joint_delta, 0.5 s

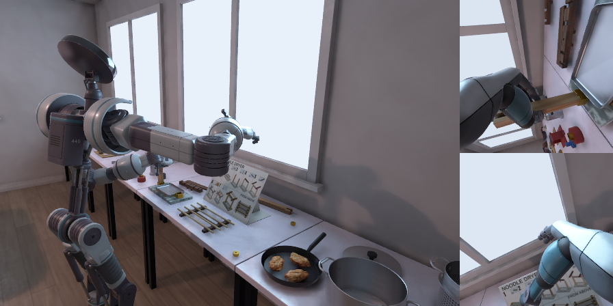R joints 133 98 -121 128 -135 41 -64, 616 -439 1238, 59 58 -56, 70 -71 0, 119, tips 22 -21 148, 30 137 149, 6 137 151. L joints 32 24 -47 120 -36 -96 -2, 614 172 978, 31 83 -47, -95 32 -5, 24, tips 22 -36 153, 29 -80 155, 5 -80 154. Torso joints 548. Base. Camera -743 -1215 1577, 82 51 -26, 53 -85 3

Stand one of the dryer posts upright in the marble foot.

R501501501501501501499499t500500500i500501500 L509501515487544500495485t501471491i500521493m501509496 B500500500
